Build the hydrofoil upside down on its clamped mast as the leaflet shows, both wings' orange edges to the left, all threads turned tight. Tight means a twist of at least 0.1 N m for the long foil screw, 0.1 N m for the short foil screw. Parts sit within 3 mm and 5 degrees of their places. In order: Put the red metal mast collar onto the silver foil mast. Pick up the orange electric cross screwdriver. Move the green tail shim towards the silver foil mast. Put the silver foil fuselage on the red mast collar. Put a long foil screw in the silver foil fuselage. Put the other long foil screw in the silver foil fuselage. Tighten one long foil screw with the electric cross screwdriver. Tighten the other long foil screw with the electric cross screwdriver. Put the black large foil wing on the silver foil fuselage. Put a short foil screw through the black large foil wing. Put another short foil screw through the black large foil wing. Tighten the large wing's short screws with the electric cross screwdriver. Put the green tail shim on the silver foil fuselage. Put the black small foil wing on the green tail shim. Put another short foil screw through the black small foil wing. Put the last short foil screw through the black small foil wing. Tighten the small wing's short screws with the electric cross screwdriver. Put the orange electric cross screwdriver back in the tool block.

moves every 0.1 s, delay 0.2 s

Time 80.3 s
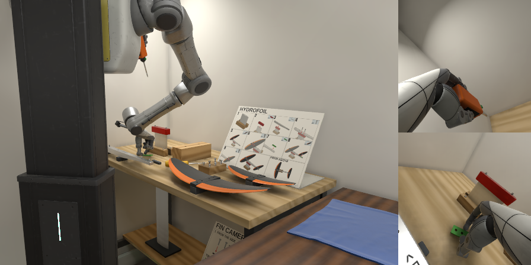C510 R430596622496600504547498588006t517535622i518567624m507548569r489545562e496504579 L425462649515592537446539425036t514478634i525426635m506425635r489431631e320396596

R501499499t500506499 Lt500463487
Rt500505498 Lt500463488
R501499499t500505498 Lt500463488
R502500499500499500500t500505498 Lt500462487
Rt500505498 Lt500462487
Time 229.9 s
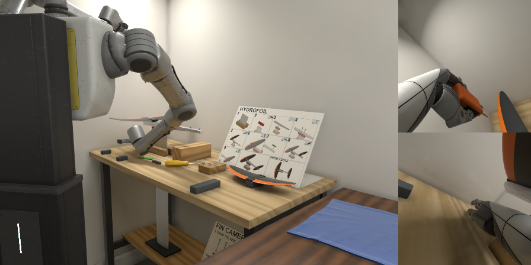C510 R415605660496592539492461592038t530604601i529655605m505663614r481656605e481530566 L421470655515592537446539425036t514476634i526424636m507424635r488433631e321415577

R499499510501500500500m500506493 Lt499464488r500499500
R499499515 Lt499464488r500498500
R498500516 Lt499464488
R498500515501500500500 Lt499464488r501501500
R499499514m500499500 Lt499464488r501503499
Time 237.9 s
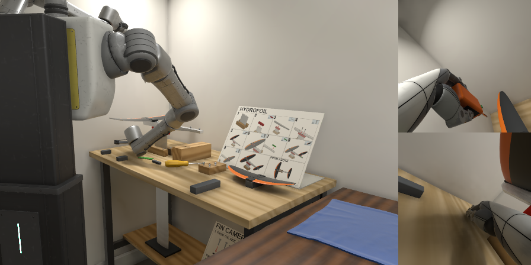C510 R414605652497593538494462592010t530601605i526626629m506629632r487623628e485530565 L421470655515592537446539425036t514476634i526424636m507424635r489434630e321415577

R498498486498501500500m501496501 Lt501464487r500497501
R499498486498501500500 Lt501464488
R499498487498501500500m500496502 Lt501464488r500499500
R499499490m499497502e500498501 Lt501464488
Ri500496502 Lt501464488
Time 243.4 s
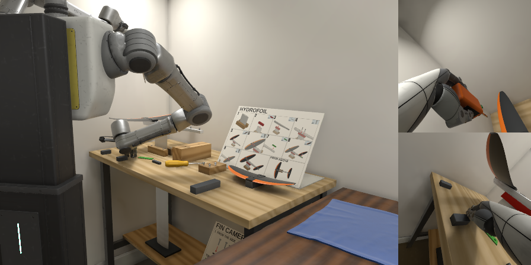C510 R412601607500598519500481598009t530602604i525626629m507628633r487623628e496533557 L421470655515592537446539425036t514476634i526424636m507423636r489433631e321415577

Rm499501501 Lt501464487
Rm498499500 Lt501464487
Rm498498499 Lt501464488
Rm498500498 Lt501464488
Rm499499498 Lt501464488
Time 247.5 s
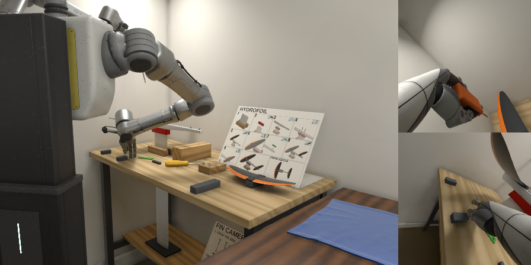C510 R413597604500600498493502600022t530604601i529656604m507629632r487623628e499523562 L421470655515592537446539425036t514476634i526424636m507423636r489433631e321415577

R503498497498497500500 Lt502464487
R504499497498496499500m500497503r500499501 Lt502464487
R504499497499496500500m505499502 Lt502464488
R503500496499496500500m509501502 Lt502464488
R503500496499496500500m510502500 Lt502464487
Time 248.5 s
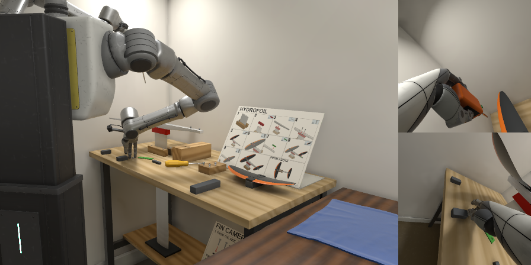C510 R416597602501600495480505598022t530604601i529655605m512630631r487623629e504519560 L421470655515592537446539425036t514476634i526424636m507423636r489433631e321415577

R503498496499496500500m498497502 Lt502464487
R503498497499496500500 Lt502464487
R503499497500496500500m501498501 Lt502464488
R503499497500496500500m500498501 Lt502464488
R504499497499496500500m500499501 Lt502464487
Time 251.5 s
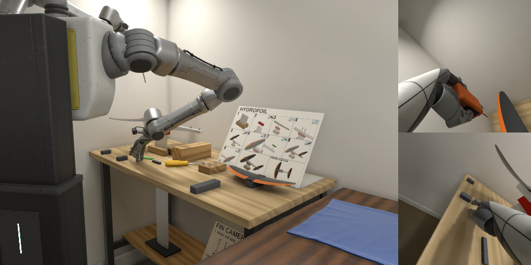C510 R435597587502600497446504584021t530604601i529655605m509628633r487622629e525509546 L421470655515592537446539425036t514476634i526424636m507423636r488433631e321415577

R503501486501504501500m497499500 Lt502464487r500501500
R502501486501503501500m498497500 Lt502464487
R502500486501503500500m497496500r501501499 Lt502464487r500501500
R502501487501503500500m497496500r502502498 Lt502464487r501500500
R502500490501502500500m496495500r503502498 Lt502464487r500499500
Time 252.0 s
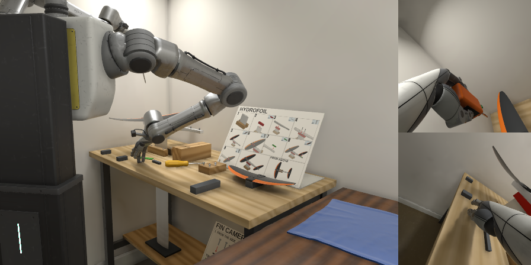C510 R436597581501600499451502587021t530604601i529655605m507629633r487622629e528512541 L421470655515592537446539425036t514476634i526424636m507423636r488434630e321415577

R500500494m497496501 Lt502464488
Rm498498501r503500500 Lt502464488r500501500
R499500499500500500500m501502501r500499501 Lt502464488r500502499
Rm504503501r499499501 Lt502464487r500501500
Rm506504500 Lt502464487
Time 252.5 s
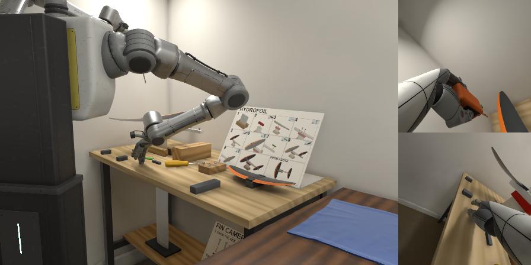C510 R437597578500600500453500588019t530604601i529655605m504625633r489624627e529515537 L421470655515592537446539425036t514476634i526424636m507423636r488434630e322415577

Rm507504499r499499501 Lt502464487
Rm505503499 Lt502464487r500499500
Rm501501499 Lt502464488
Rm496499500r499499501 Lt502464488
Rm495498500r499499500 Lt502464488r500502500
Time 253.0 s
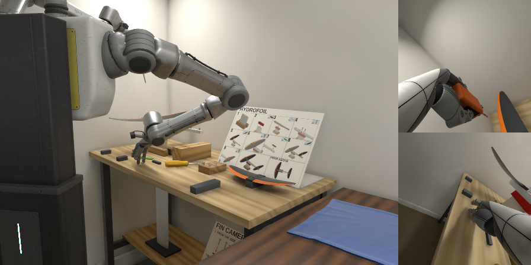C510 R437598578500600500453500588022t530604601i529655605m511631633r488623628e529515537 L421470655515592537446539425036t514476634i526424636m507423636r488433631e322415577

Rm496498501 Lt502464487
Lt502464487r500501500
Rm499498501r501501500 Lt502464487r500497500
Rm499497500 Lt502464487
Rm499496500 Lt502464488r501500500
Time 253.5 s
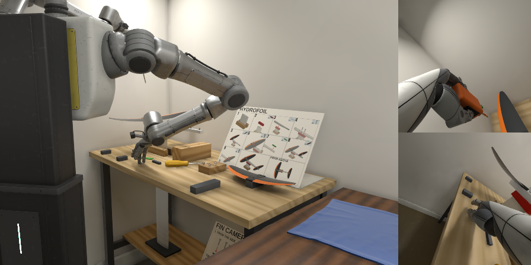C510 R437597578500600500453500588021t530604601i529655605m506629633r487623628e529515537 L421470655515592537446539425036t514476634i526424636m507423636r488433631e322415577

Rm499496500 Lt502464488r501504499
Rm500498501 Lt502464488
R500497499m501500501 L499496498t502464487r500502499
R500491499m502502501e499490503 L499490498t502464487r500501500e502493501
R499484499e499482503 L499482498t502464487e502485502
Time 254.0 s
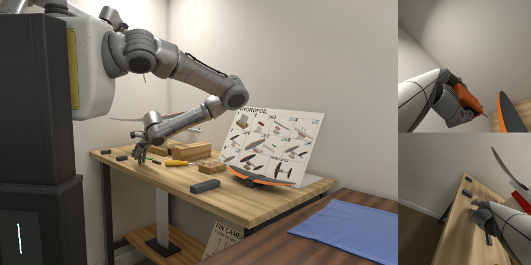C510 R437597578500600500453500588020t530604601i529655605m505626633r488623629e529515537 L421470655515592537446539425036t514476634i526424636m507424636r489434630e322415577

R498476499m500501500e499477502 L498475498t502464487e502478502
R499472499e500474502 L498471498t502464487r500500499e502476500
R499472499m499500499e500474502 L498471498t502464487r500499500e503477500
R499475499e500476502 L499474498t502464487r500501500e503478501
R499477499e499477501 L499476499t502464488r500503499e502479501
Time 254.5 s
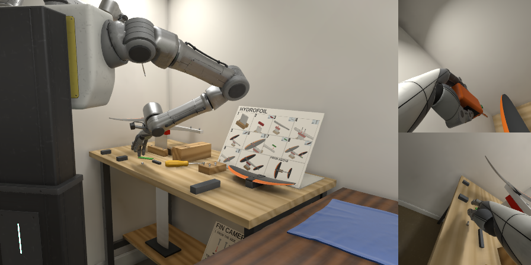C510 R437586578500600500453500588021t530604601i529655605m506628633r488623629e529503538 L421459655515592537446539425036t514476634i526424636m507423636r488433630e322404576

R499477499e499478501 L499476499t502464488r500503499e502479502
R499477499e499477501 L499475498t502464487r500501500e502479501
R499478499e499478501 L498477498t502464487e502480502
R499478499e499478501 L498476498t502464487e502480502
R499477499e499478501 L498477498t502464488r500499500e502479502
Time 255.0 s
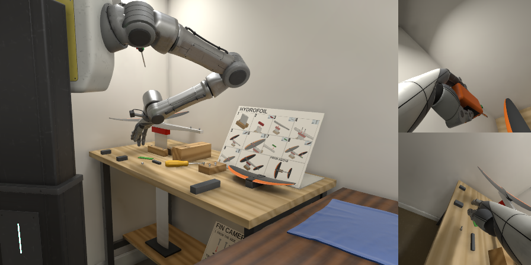C510 R437574578500600500453500588021t530604601i529655605m506628633r488623629e529492538 L421447655515592537446539425036t514476634i526424636m507423636r488434631e322393576

R499479499e499478501 L499478498t502464488e502480502
R499484499e498481501 L499483498t502464487e502483504
R499491499 L499490499t502464487r500502500e502491504
Lt502464488
Lt502464488r500501500
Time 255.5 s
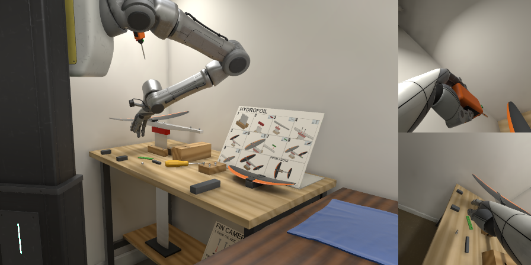C510 R437566578500600500453500588021t530604601i529655605m506628633r488623629e529484538 L421439654515592537446539425036t514476634i526424636m507423636r488433631e322384576

Lt502464487r500497500
Lt502464487
L498497497t502464488r501500500
Rt499495505i499497503m500497501 Lt502464488r501504499
Rt493472523i494491510m499474502r499487503 Lt502464488
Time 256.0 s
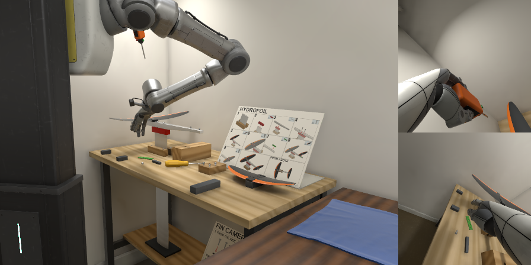C510 R437566578500600500453500588021t530604601i529655605m506628633r488623629e529483538 L421439655515592537446539425036t514476634i526424636m507423636r488432631e322384577

Rt486436535i490475521m499440488r499447496 Lt502464487r500502500
Rt482404526i490465524m500431460r501425466 Lt502464487r500501500
Rt486417509i494475516m501452452r502443444 Lt502464487r500499500
Ri497487507m501482466r502477454 Lt502464487
Rt497478495i499491503m501496487 Lt502464487
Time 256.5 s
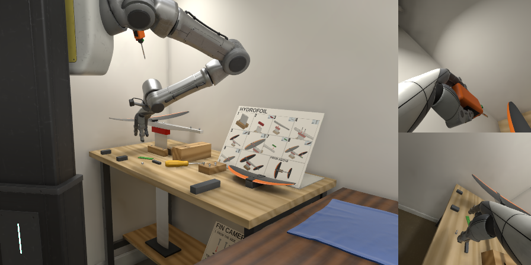C510 R437566578500600500453500588058t512511638i517621631m506551597r488546595e529483538 L421439655515592537446539425036t514476634i526424636m507424636r488433631e321383577

Rm501499494r501499493 Lt502464488r500503499
Rm500500496r500501496 Lt502464488
Rt500499500m500500497r500501497 Lt502464487
Lt502464487r500501500
Lt502464487
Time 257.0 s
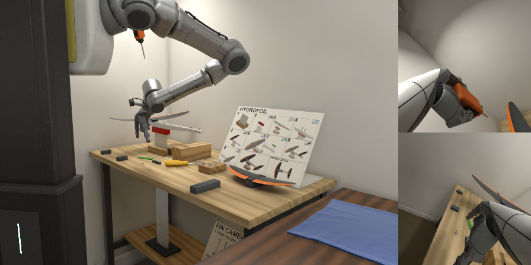C510 R437566578500600500453500588074t509490633i516612634m506547581r489543572e529483538 L421439655515592537446539425036t514476634i526424636m507424636r488434630e321383577

Lt502464487
Lt502464488r500499500
Rt500501500i500495501 Lt502464488
R500502500501505502500t501504501i500490502 Lt502464487r500501500
R500505501503510505500t501507500i500488501 Lt502464487r500502499
R500509503504516508500t502509500i500489500 Lt502464488
R500512504506521511500t502510500i500490500 Lt502464488r501500500
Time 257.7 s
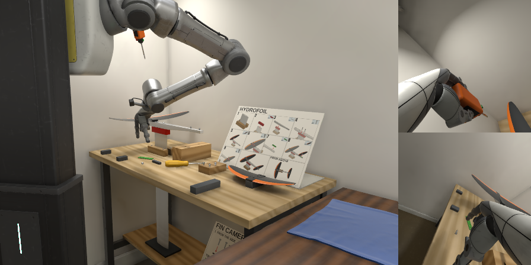C510 R437566579498600500457499590067t509493634i517604635m507547580r489544571e529486535 L421439655515592537446539425036t514476634i526424636m507423636r488433631e321383577

R499515505507525513500t502510500i500490500e493541470 Lt502464487r500501500
R499516505507527514500t502510500i500489500 Lt502464487r500501500
R499517506507528514500t502510500i500489500 Lt502464487
R499517506508528513500t502511500i500490500e480545469 Lt502464488r501500500
R498517505508528513500t502511500i500490500e476543472 Lt502464488
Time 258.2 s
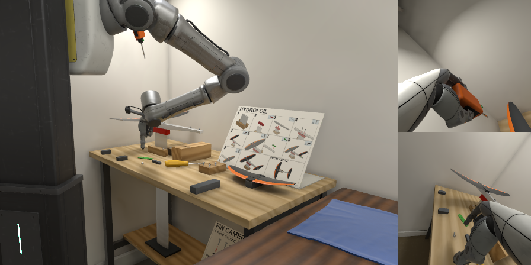C510 R436573582480597514497485599041t512509634i517586635m507547580r489544571e526506520 L421439655515592537446539425036t514476634i526424636m507423636r488434630e321383577

R497517505508528514500t502509500i500489500e473541473 Lt502464487
R497517505508528514500t501507501i499495500e469539475 Lt502464487
R498517506508528514500t501507501i499496500e465537477 Lt502464487
R497517506508528514500i500499500e462535479 Lt502464488
R497517506507528513500t500506498i501490498m500500499r500500499e459533482 Lt502464488
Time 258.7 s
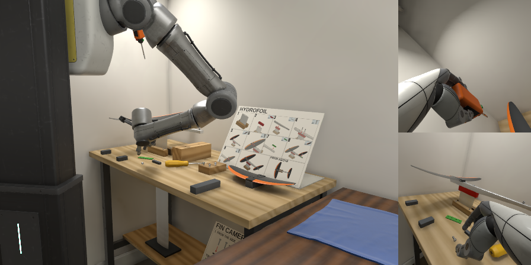C510 R436582587470588538548480585020t514523634i516573636m507547580r489544571e513525506 L421439655515592537446539425036t514476634i526424636m507423636r489433630e322383577

R497516505507527512500t500502500i500499500m500501500r501500500e459529486 Lt502464487
R497515505507525512500t500501500i499500500m500500501r500500501e460525490 Lt502464487
R497512504505520510500t501511498i501492498m500500499r500500499e467518493 Lt502464487
R497508503504515507500t500502500i500501500m500499500r499500500e475512497 Lt502464488
R498504501502508503500e485507499 Lt502464488
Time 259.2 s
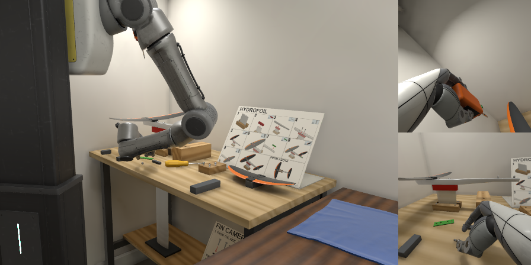C510 R435590591474575560584488552013t515529634i516569635m507547580r489544572e494539498 L421439655515592537446539425036t514476634i526424636m507423636r489433630e322384577

R499501500501503501500m500500501r500500501e493503501 Lt502464487
Lt502464487
Lt502464487
Lt502464488
Lt502464488
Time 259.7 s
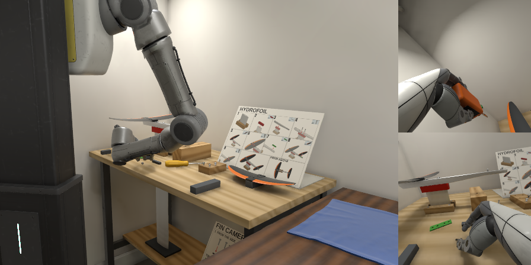C510 R435592592476573565590491543011t515531634i517570635m507547580r489544572e491540497 L421439655515592537446539425036t514476634i526424636m507423636r489433630e322383577

Lt502464487
R500504502500498500500 Lt502464487
R500509505500496500500e499500502 Lt502464487
R500512505500496500500e496502498 Lt502464488
R499511503e493504496 Lt502464488
R500507500e495503497 Lt502464487
Lt502464487
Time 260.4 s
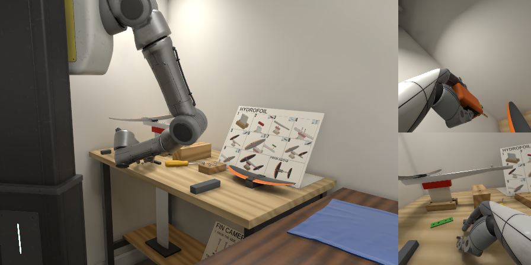C510 R435596594474573563588491547011t515531634i517570635m507547580r489544572e489541497 L421439655515592537446539425036t514476634i526424636m507423636r489433630e322384577

Lt502464487
Lt502464488
Rt500497501 Lt502464488
R500503499 Lt502464487
R500504499t500496501 Lt502464487
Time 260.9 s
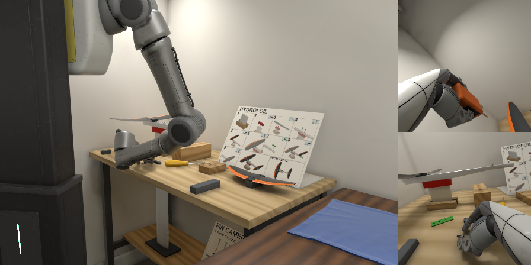C510 R434596594473572563588491548010t516533634i517570635m507547580r489544572e489541496 L421439655515592537446539425036t514476634i526424636m507423636r489433630e322384577

R500505499 Lt502464487
R501507499500500499500t499495501 Lt502464488
R501499500t499494501 Lt502464488
R501499500t499493501 Lt502464487
Rt499493501 Lt502464487
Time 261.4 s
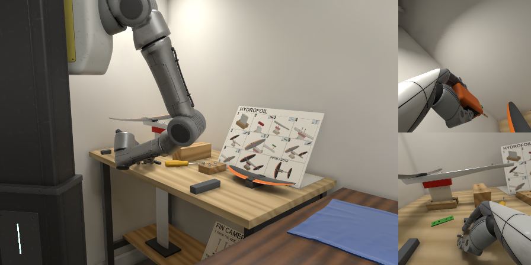C510 R434596594473572563587491548009t516533634i517570635m507547580r489544572e489541496 L421438654515592537446539425036t514476634i526424636m507423636r489433630e322384577

Lt502464487
Lt502464487
R499500498500500500500 Lt502464487r499500500
R500499498 Lt502464487
R500495499 Lt502464487
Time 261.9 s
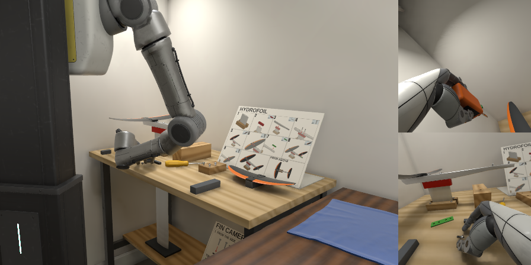C510 R434596594473573563587491548012t515530634i517570635m507547580r489544572e489541496 L421439655515592537446539425036t514476634i526424636m507423636r489433630e322384577

R500492499499500499500t500497501 Lt502464487
R499491500498500499500t500501500 Lt502464488
R499494500497500499500t501504499 Lt502464488
R499496501496500499500 Lt502464487
R499498500494500498500 Lt502464487
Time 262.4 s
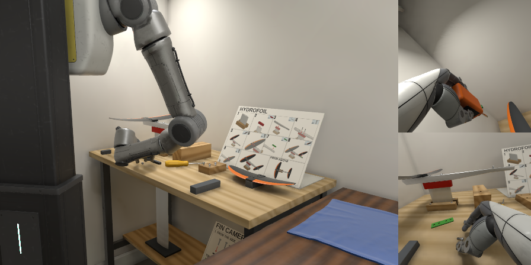C510 R434594594474575561587491548014t515528634i517570635m507547580r489544572e489541496 L421439655515592537446539425036t514476634i526424636m507423636r488433630e322384577

R499498500494500498500t500501500 Lt502464487
R499498500494500499500 Lt502464487i497520494
R500498501494500499500 Lt502464488
R500499501494500498500 Lt502464488
R499499501494500498500 Lt502464487r501500500
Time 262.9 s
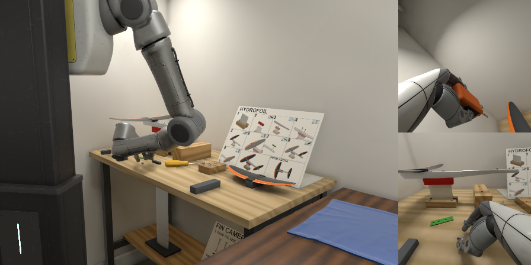C510 R434593594475581553587495549012t515531634i517570635m507547580r489544572e488541498 L421439655515592537446539425036t514476634i525424636m507423636r488433630e322384577

R499498501494500499500e498499510 Lt502464487
R499498501494500499500 Lt502464487
R500499500495500498500 Lt502464488
R499499500495501498500 Lt502464487
R499498500496501499500 Lt502464487
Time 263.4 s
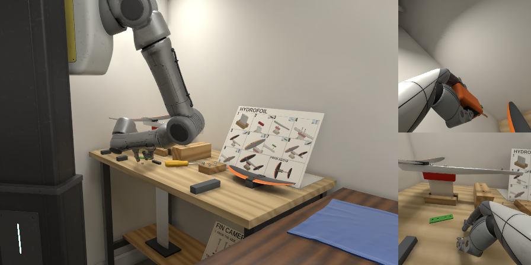C510 R434593595477586545587497549011t515531634i517570635m507547580r489544572e488541501 L421439655515592537446539425036t514476634i525424636m507423636r488433630e322383577

Lt502464487
R500499499 Lt501464487
Lt501464487
Lt501464487
Rt500499501i500503501 Lt501464487
Rt498490502i499513502 Lt501464487
Rt496476502i499526502 Lt501464487
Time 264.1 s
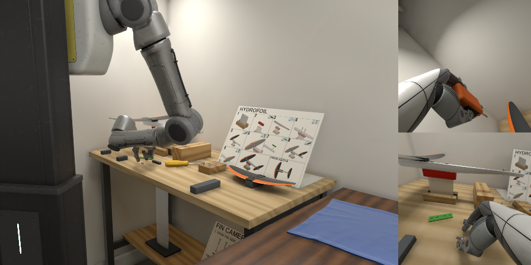C510 R434593595479588541587498549012t515530634i517571636m507547581r489544572e486541502 L421439655515592537446539425036t514476634i525424636m507423636r489433630e322383577

Rt495469500i500534499 Lt501464487
Rt496471497i501526497 Lt501464487
Ri501515497 Lt501464487
Rt499492498 Lt501464487
Lt501464487
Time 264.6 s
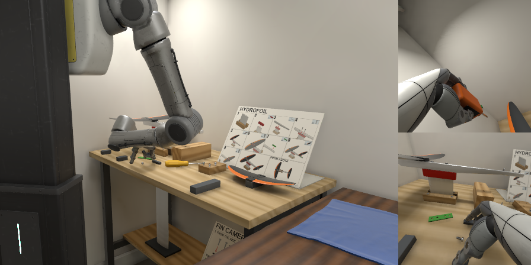C510 R434593595479588542587498549069t509493634i517609635m507547580r489544572e486541502 L421439655515592537446539425036t514476634i525424636m507423636r489433630e322384577

Lt501464487
Rt501503500i500493501 Lt501464487
Rt501507500i500490501 Lt501464487
Rt502509500i500489500 Lt501464487
Rt502510500i500490500 Lt501464487
Rt502510500i500490497 Lt501464487
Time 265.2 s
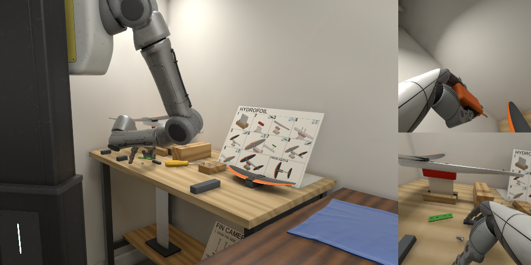C510 R434593595479588542587498549063t510496634i517603635m507547580r489544572e486541502 L421439655515592537446539425036t514476634i525424636m507423636r489433630e322384577

Rt502510497i500490494 Lt501464487
Rt502510493i499490490 Lt501464487
Rt503510490i500491491 Lt501464487
Rt502510492i500491495 Lt501464487
Rt502510496i501491499 Lt501464487
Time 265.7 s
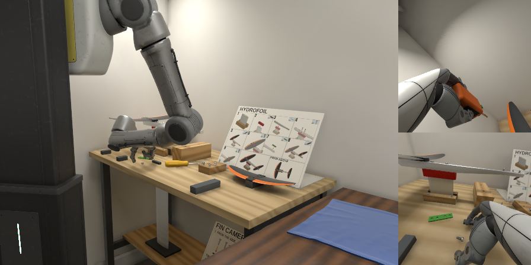C510 R434593595479588542587498549036t513513628i516585626m507547580r489544572e486541502 L421439655515592537446539425036t514476634i525424636m507423636r489433630e322384577

Rt502508498i501493500 Lt501464487
Ri501495500 Lt501464487
Rt501504500i501496500 Lt501464487
Rt500504500i500497500 Lt501464487
Lt501464487
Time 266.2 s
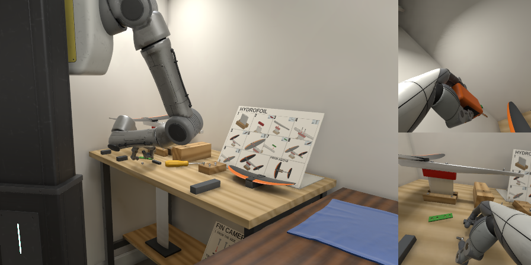C510 R434593595479588542587498549019t516525622i518574624m507547580r489544572e486541502 L421439655515592537446539425036t514476634i525424636m507423636r489433630e322384577

Rt500501500i500498499 Lt501464487
Rt500506498i501492497m500500498r500500498 Lt501464487
Rt500502500i500499500m499500500r500500499 Lt500464487
Rt500504499i500497499m500500499r500500499 Lt500464487
Rt500499501i500504501m500500501r500500501 Lt500464487
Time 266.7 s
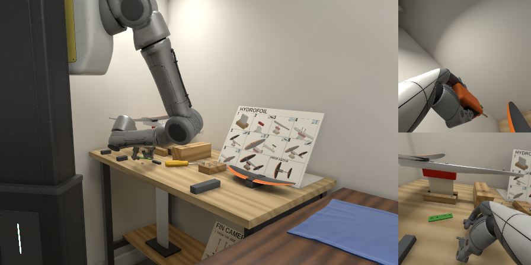C510 R434593595479588542587498549009t517531621i518567622m507547579r489544571e486541502 L421439655515592537446539425036t514476634i525424636m507423636r489433630e322384577

Ri500503501 Lt500464487
Lt500464487
Lt500464487
R500503499 Lt500464487
R501509500 Lt500464487
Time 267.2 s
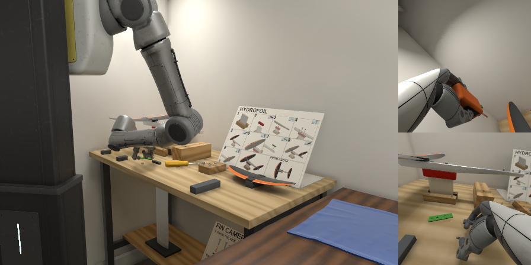C510 R434593595479588542587498549011t516531622i518571624m507547580r489544571e486541502 L421439655515592537446539425036t514476634i525424636m507423636r489433630e322384577

R501512500 Lt500464487
R500511499 Lt500464487
R500508499e500499503 Lt500464487
Lt500464487
R500500499 Lt500464487
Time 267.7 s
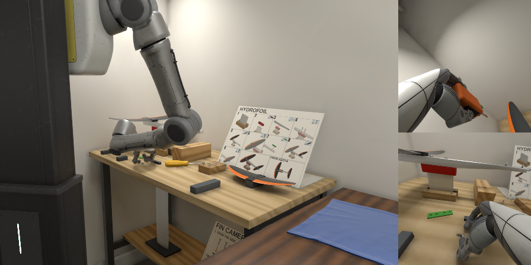C510 R434599595479588541587498549011t516531622i518571624m507547580r489544571e485542502 L421439655515592537446539425036t514476634i525424636m507423636r489433630e322383577

Lt500464487
Lt500464487
R500500499 Lt500464487
R500501499 Lt500464487
R500502499 Lt500464487
R499503499 Lt500464487r500499500
R499503499 Lt500464487
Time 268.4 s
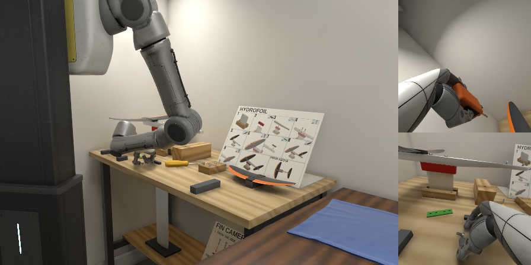C510 R434599595479588542587498549011t516531622i518571624m507547580r489544571e485541503 L421439655515592537446539425036t514476634i525424636m507423636r489433630e322383577

R500499499 Lt500464487r499500500
Rt500499501i499500500 Lt500464487r500501500
Lt500464487i499519494
Lt500464487r500500501
Rt500499501 Lt500464487r500499501
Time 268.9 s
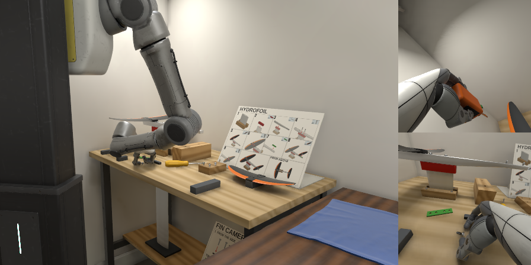C510 R434600595479588541587498549011t517531622i518571624m507547580r489544571e485542502 L421439655515592537446539425036t514476634i525424636m507424636r488434630e322384577

Lt500464487r500498501
Lt500464487r500496501
R499499500t500498501 Lt500464487r500497500
Lt500464487r500499500
R499499500 Lt500464487r501504499
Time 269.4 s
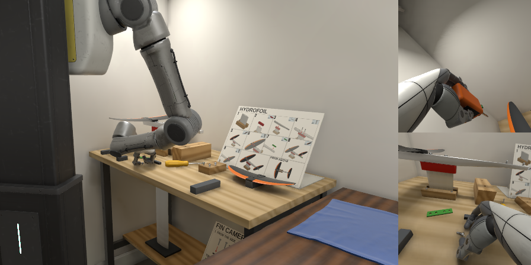C510 R434599595479588541587498549011t516531622i518571624m507547580r489544571e485542502 L421439655515592537446539425036t514476634i526425635m507423636r488430632e322383577

Lt500464487r501505498
R499499500 Lt500464487r500502499
Lt500463487r500499500
Rt500499500 Lt500463487r500499500
Lt500464487r500501500
Rt500501500i500499500 Lt500464487r500502500
Rt501505500i501496500 Lt500464487
Ri501495500 Lt500463487r500499500
Rt501506500i500495500 Lt500463487r500497501
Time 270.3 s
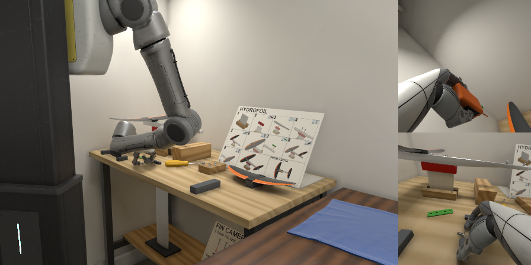C510 R434599595479588541587498549012t516531623i518571624m507547580r489544571e485542503 L421439655515592537446539425036t514476634i526425635m507423636r488433631e322383577

Rt501506500i500495500 Lt500463487
Rt501505500i500495500 Lt500464487r500501500
Rt501506500i501495500 Lt500464487r500501499
Rt501506500i501495500 Lt500464487
R500500499t500502499i500498499 Lt500464487
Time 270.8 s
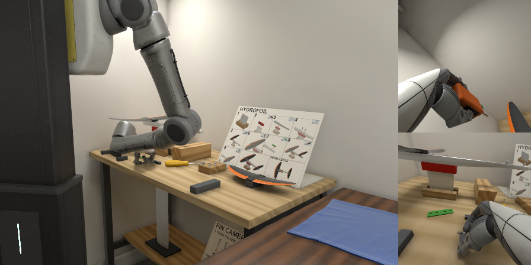C510 R434599595479588542587498549000t518539623i519564624m507547580r489544571e485542503 L421439655515592537446539425036t514476634i526424635m507423636r488432632e322383577

Rt500504498i500495497m500500498r500500497 Lt500464487r500502500
Rm500500496 Lt500464487
Rt501505498i501495498r500500497 Lt500463487i497519494r500501500
Rm500500497r500500497 Lt500463487m499516494r500497501
R500499499m500500497r500500497 Lt500463487
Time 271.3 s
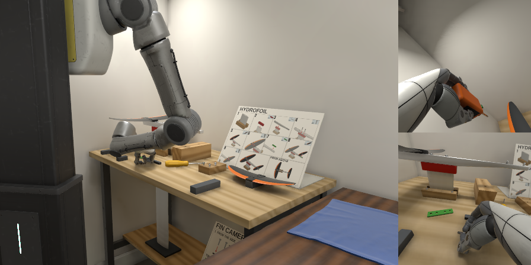C510 R434599595479588542587498549000t518541622i519562623m507547577r489544569e485542503 L421439655515592537446539425036t514476634i526425635m507423636r488433631e322383577

Lt500464487r500498500
Rm500500497r500501497 Lt500464487r501500500
Lt500464487r501502499
Lt500464487
Rm500501498r500501499 Lt501463487
